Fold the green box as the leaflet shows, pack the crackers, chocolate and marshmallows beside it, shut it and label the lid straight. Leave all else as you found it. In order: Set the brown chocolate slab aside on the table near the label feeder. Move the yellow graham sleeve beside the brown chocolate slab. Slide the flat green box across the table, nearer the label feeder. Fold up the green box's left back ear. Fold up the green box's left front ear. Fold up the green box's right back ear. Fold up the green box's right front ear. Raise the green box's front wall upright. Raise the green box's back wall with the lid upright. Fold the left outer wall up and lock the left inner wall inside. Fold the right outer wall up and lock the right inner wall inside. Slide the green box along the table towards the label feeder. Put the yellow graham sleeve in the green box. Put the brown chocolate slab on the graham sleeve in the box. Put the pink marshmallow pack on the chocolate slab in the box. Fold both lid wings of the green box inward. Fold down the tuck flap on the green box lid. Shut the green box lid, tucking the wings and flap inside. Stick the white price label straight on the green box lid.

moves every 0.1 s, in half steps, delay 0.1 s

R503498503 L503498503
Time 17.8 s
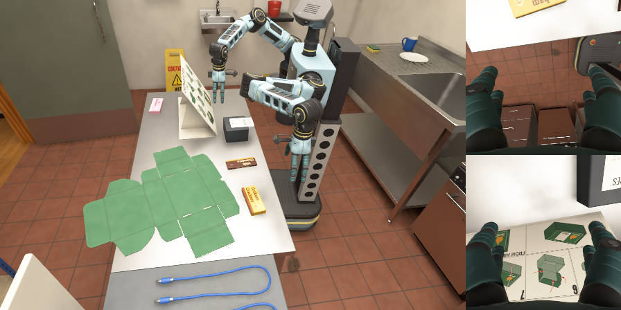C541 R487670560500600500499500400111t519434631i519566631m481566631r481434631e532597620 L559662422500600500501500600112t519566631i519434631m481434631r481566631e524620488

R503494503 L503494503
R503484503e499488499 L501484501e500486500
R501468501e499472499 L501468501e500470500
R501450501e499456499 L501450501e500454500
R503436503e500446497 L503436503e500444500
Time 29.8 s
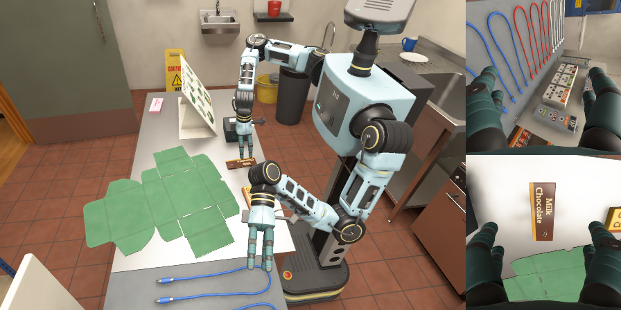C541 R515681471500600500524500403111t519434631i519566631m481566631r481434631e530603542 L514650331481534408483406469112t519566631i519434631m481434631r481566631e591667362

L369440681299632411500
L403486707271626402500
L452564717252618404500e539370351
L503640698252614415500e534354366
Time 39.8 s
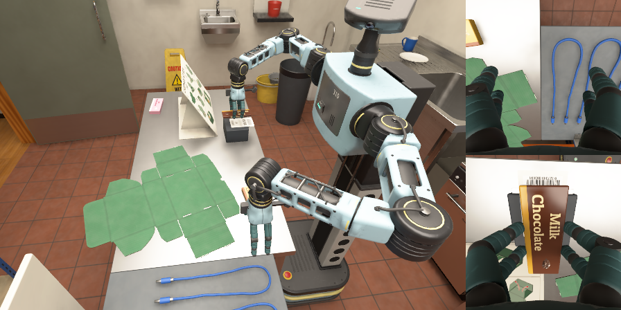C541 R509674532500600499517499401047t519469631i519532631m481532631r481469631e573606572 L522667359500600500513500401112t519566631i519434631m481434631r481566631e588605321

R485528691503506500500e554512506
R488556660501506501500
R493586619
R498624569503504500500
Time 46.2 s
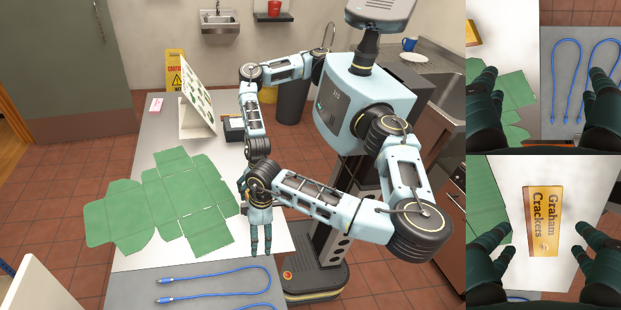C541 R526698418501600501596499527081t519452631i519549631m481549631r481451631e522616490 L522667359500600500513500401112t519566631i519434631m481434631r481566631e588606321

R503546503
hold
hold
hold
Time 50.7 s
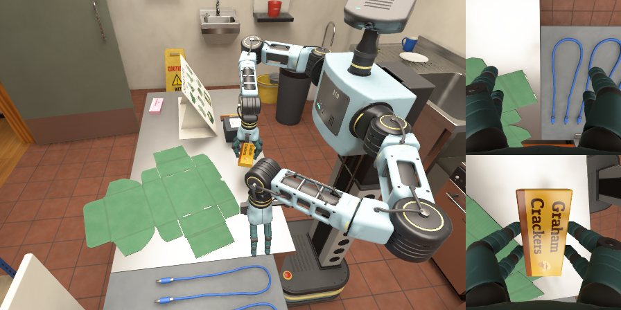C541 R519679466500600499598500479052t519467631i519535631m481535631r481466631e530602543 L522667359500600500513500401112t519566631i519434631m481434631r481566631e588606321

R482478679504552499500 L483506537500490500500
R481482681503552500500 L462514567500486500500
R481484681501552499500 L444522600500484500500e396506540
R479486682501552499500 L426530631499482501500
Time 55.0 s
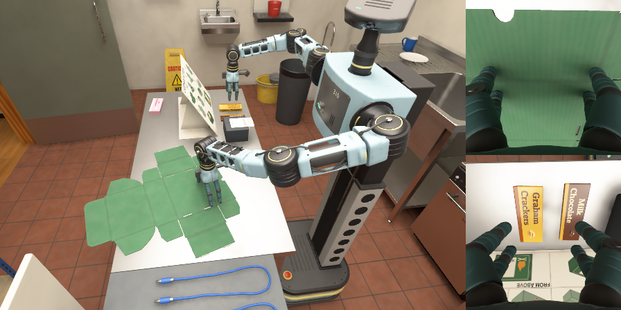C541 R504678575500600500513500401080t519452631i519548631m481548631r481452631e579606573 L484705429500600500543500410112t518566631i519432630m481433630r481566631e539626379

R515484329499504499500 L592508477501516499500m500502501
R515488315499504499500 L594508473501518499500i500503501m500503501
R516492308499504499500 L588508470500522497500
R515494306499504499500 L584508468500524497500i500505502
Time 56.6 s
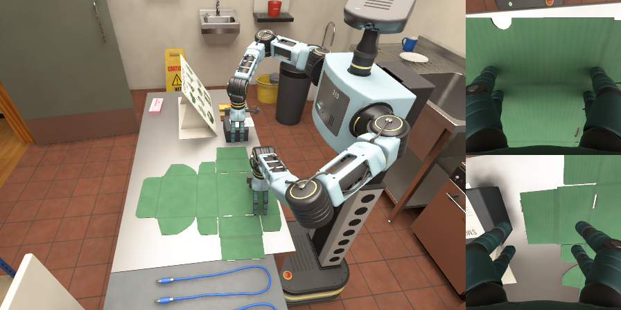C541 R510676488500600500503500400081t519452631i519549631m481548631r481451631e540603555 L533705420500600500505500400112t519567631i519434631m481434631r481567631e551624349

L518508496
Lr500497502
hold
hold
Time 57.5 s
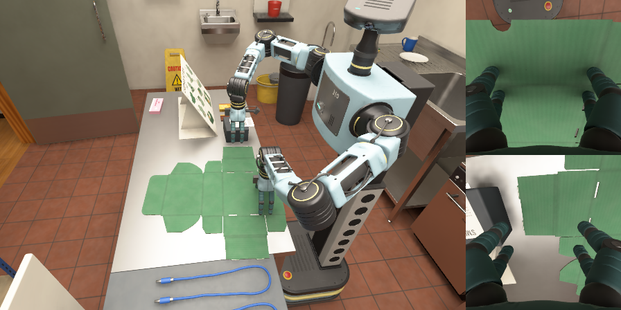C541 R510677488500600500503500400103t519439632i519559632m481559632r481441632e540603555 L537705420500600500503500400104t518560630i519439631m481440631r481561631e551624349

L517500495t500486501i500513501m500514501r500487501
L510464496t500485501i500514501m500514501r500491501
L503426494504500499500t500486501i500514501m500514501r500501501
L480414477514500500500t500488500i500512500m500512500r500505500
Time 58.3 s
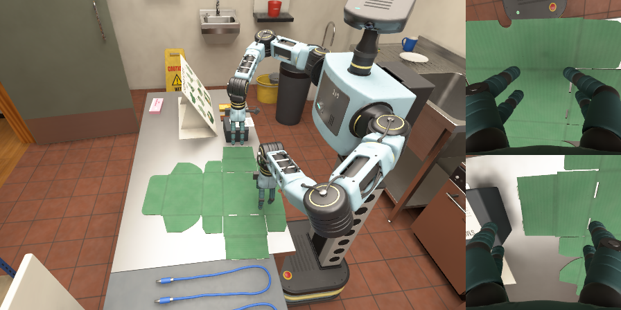C541 R510677486500600500503500400111t519434631i519566631m481566631r481434631e539603553 L531691412500599514502514401051t518532631i519466631m481467631r481555631e562616335

R523522377e423504401 L364488375544498502500t500495499i500507499m500507499r500493501
R529530352 L357498377554498503500t500486497i500522495m500522495r500475501
R529538343 L357506379565498504500t501500500i500502500m500501500r500491500
R529544355 L368508394575498505500t500504501r500492499
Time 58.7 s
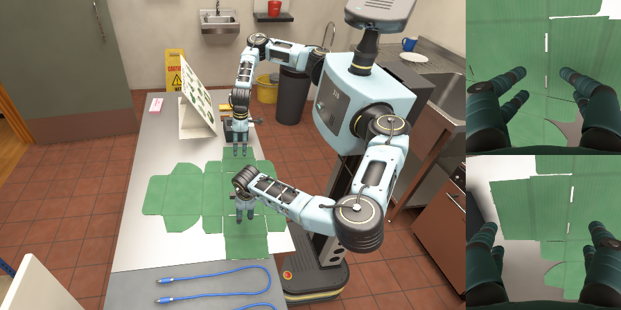C541 R513681467501600501503501400111t519434631i519566631m481566631r481434631e526605536 L509690392501592539503539408028t518523630i519478629m481479630r481542633e569617330

R525552380 L391510414573498507500r500491499
R519570420 L430506448555498508500r500490499
R512582458e489540443 L466504477531498506500r500491499
R507566487e498532472
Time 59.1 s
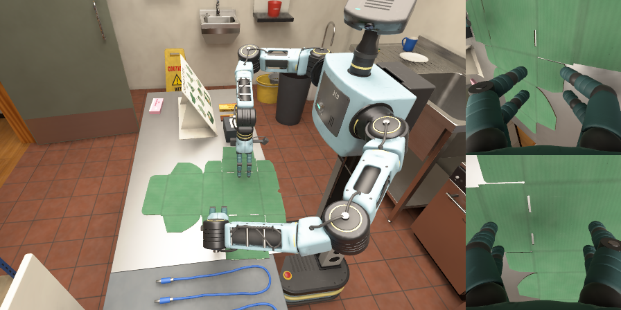C541 R517690448501600501503501400111t519434631i519566631m481566631r481434631e521612520 L492691379498571570503570429042t518529631i519471631m481472631r481533631e565625335

R504538499 Lm500499500r500497500
R503514503 L503498506
hold
hold
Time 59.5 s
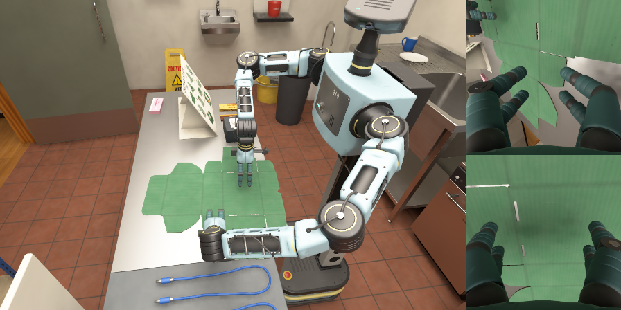C541 R517697447501600500503500400111t519434631i519566631m481566631r481434631e521614518 L492691379497569572502572431042t518529631i519471631m481471631r481530631e565626336

hold
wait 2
R503500506 L503498506
R501500507
L503498506
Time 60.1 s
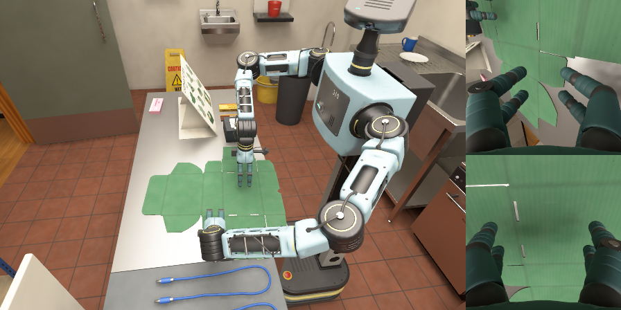C541 R517697447500600500503500400111t519434631i519566631m481566631r481434631e521614519 L491691379497569572502572431042t518529631i519471631m481471631r481530631e565626336

hold
hold
hold
R490522501500498500500 Lt500502500i500498500m500498500r500502500
R480546503500496500500 L501502504
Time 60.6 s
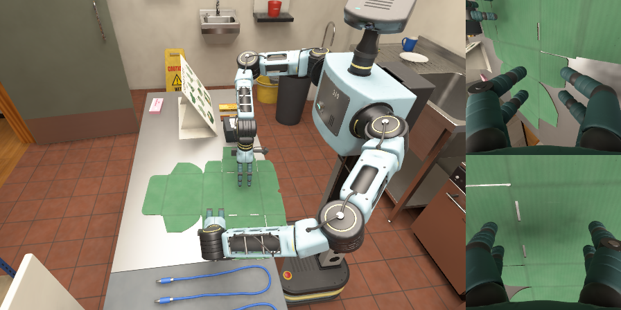C541 R517697448500600500503500400111t519434631i519566631m481566631r481434631e521614519 L492691379498569572502572431042t518529631i519471631m481471631r481530631e565626336

R480558503 L494526511504498501500
R489554503 L486548520508498500500
R497536503 L486554522
R500520503 L491542523
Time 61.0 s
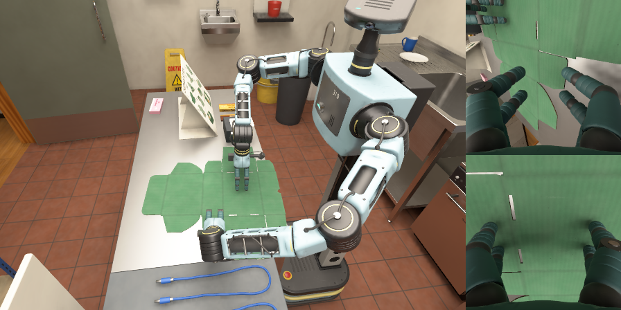C541 R514705448501600500504500400111t519433631i519566631m481566631r481433631e522618517 L490695381497567574503574433045t518531631i519469631m481469631r481531631e562629340

L498526521e486510517
Rt500501500 L498512521
L497504520
L498500518
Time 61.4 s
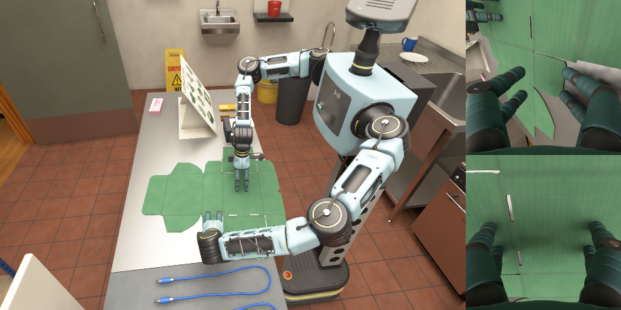C541 R514705448500600500504500400111t519433630i519566631m481566631r481433631e522618517 L490699384497567575503575433045t518531631i519469631m481469631r481531631e561631342

Rt500502501 L500494517
Rr500502500 L500486517
Rr500503501 L500476517
Rt500503502 L500470517t500498500i500502500m500502500
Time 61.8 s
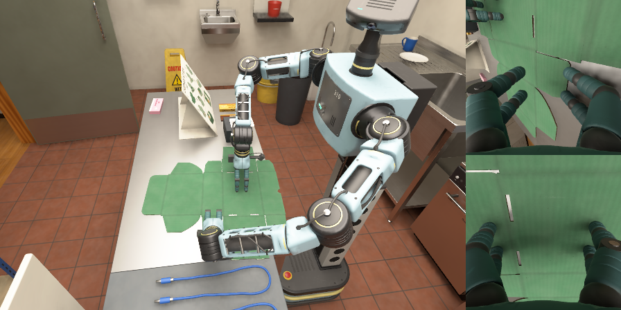C541 R514705448500600500504500400111t519433630i519566631m481566631r481433630e522618517 L489698385497568574503574433049t518534631i519469631m481469631r481534631e561630341

L500462520t500494499i500507499m500507499r500491499
Rt499504501 L498456527503500500500t500492499i500509499m500509499r500489499
Rt499504501i500501500 L500452537
Rm500500501r500504502 L499450542t500492499i500504499m500505499r500488498
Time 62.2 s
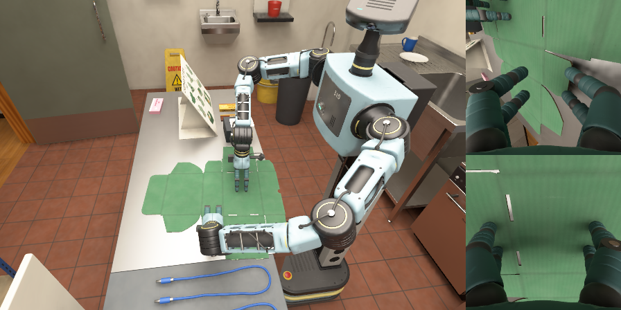C541 R514705448500600500504500400111t519433631i519566631m481566631r481433630e522618517 L489692387496568573503573432041t518533631i519476630m481476630r481533631e562627339

Rt500504502 L502458531t500491499i500503499m500504499r500487498
L503476509t500494500i500501499m500501499r500491499
Rt500504502r500504502 L502522470t500500501i500498500m500498500r500498500
Rm500499500 L501562443t500507502i500490502m500490502r500509502e496522516
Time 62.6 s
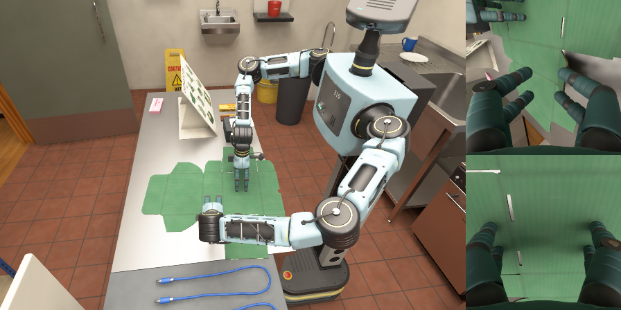C541 R514705448500600500504500400111t519434631i519567631m481567631r481434631e522618517 L489686390497567574503574433030t518525630i519479629m481479629r481522629e562626338

Ri500499500 L502576448t500506501
L500564469i500493501
Rt499504501r500504501 L501540496m500496500
L500520514
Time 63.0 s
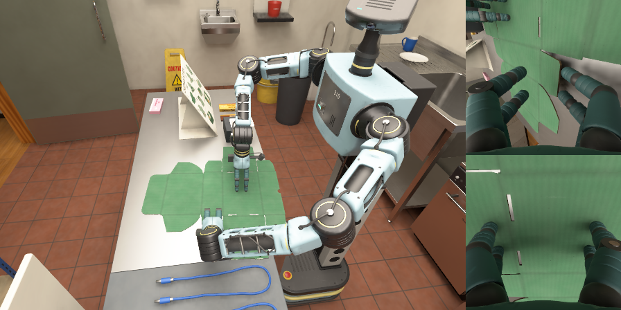C541 R514705448500600500504500400111t519434631i519566631m481567631r481433631e522618517 L489697383497566575503575434045t518531631i519470631m481470631r481530631e561630341

Ri500499501m500499501 L500508531497500500500
Rm500498501 L499502542494500500500
L498492541487500498500
L497480537480500500500
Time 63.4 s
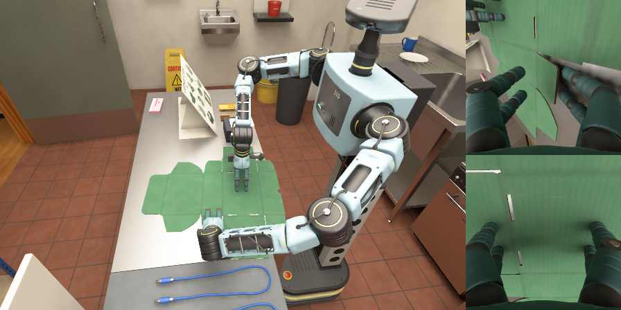C541 R514705448500600500504500400111t518434631i519567631m481567631r481434631e522618517 L489699387497568573503574432046t518531631i519469631m481469631r481531631e561630341

L497468534470500498500
L498462538460500500500
Ri500498501 L497464545453500498500e470438504
Rt500504502m500498501r500504502 L497470551449500499500
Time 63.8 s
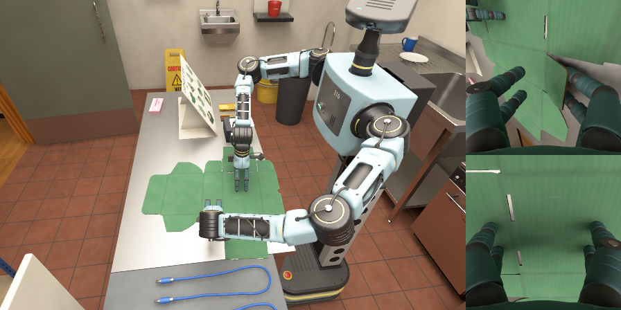C541 R514705448500600500504500400111t518434631i519567631m481567631r481434631e522618517 L489694393497579561504561421046t518531631i519469631m481468631r481531631e559623340

L498478558448500498500
Rm500497501 L498484564448500498500
L496492576448500498500
Rr500505502 L495502586451500498500t501499500
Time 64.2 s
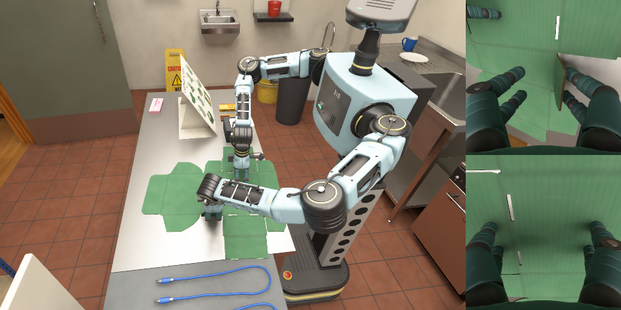C541 R514705448500600500504500400111t519434631i519566631m481566631r481433631e522618517 L489691401499593536504536407047t518532631i519469631m481468631r481532631e550615346

Ri500498500 L493516588458500499500
L495532583466500500500r500499499
L496548571475500500500e461512591
L499558557483500500500e472520577
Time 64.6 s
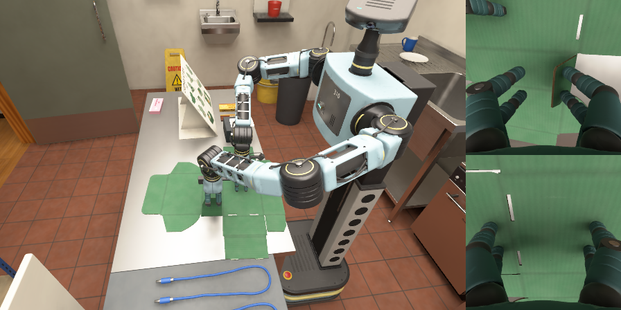C541 R514705448500600500504500400111t519434631i519566631m481566631r481433631e522618517 L488694414500599513504513401047t519532631i519469631m481468631r481532631e541614362

Rt500505501 L500546540490500501500
Ri500498501m500497501 L500524517r500499500
L503484489494500500500t499499500
Rr500505502 L508456462492500500500r500500501
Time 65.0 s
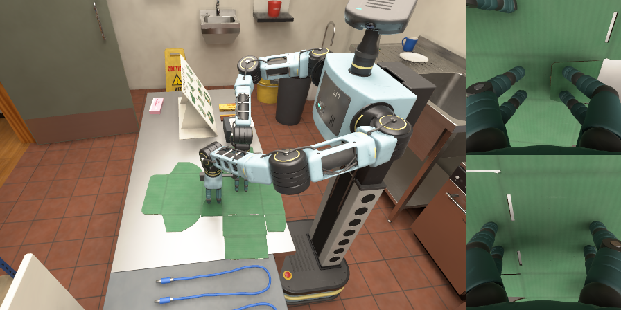C541 R514705448500600500504500400111t519434631i519567630m481567631r481434631e522618517 L488701420500600507504507400046t519531631i519469631m481468631r481531630e539615368

Rt499504502i500497502 L515448438489500500500
L528458423490500498500
L556476414499500499500
L586488411508500500500e564472385
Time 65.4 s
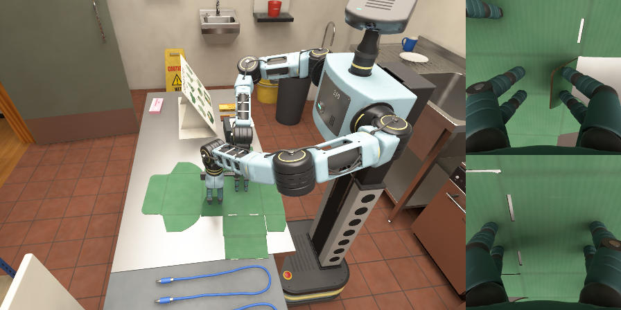C541 R514705448500600500504500400111t519434631i519567631m481567631r481434631e522618517 L491693411499600502504502400046t518531631i519469631m481468631r481531631e542610358

Rm500496502 L611496408525500500500t500501500
Ri500496502 L626498408541500499500
L631502408558500499500
Ri500496501 L633502410569500499500
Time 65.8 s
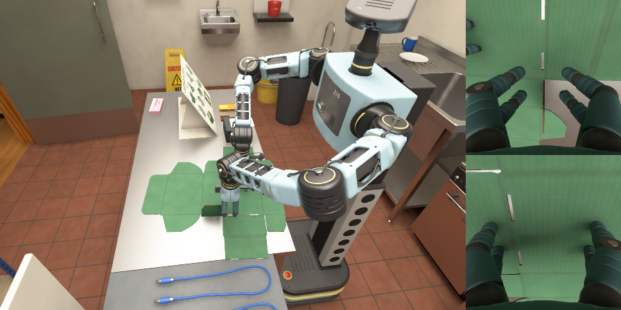C541 R514705448500600500504500400111t518434631i519567631m481566631r481434631e522618517 L508692396498599516504516401046t518531631i519469631m481468631r481531631e561608334

L635504421575500499500
Rr500506502 L637504437574500501500
L641508455569498502500
L638510469562498504500
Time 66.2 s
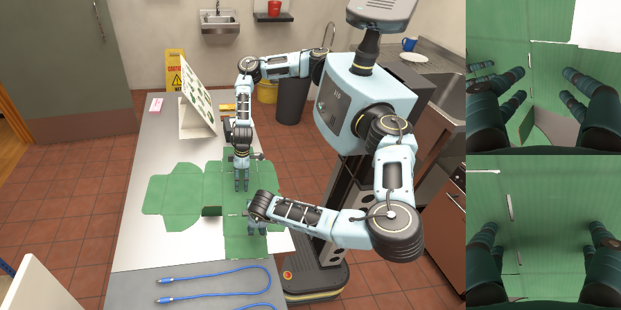C541 R514705448500600500504500400111t518434631i519566631m481566631r481433631e522618517 L530693385498585553504553415047t518532631i519469631m481468631r481531631e592611321

L601508480545498503500
L557504489
Rm500496501
Rt500505502
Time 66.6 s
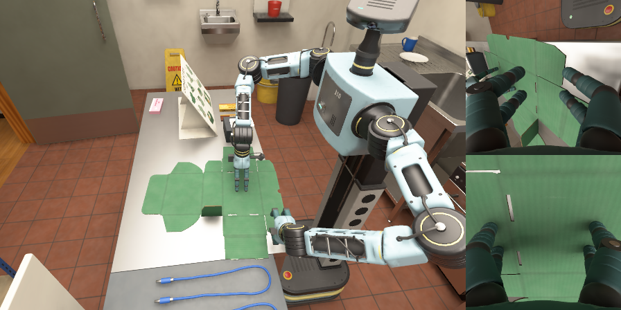C541 R514705448500600500504500400111t518434631i519566631m481566631r481434631e522618517 L545693382496570571503571430047t518532631i519469631m481468631r481531631e604610320

hold
hold
L498516513504500499500
Rr500507502 L496530521507502499500
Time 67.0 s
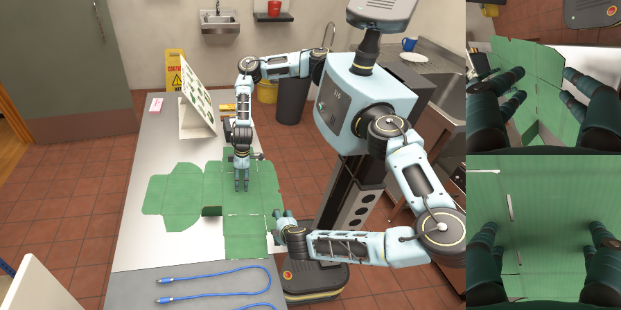C541 R514705448500600500504500400111t519434631i519566631m481566631r481434631e522618517 L546694382496569572503572431047t518532631i519469631m481468631r481531631e604610320

Rm500496502 L495536524
L497532523
L498520521
L500510520
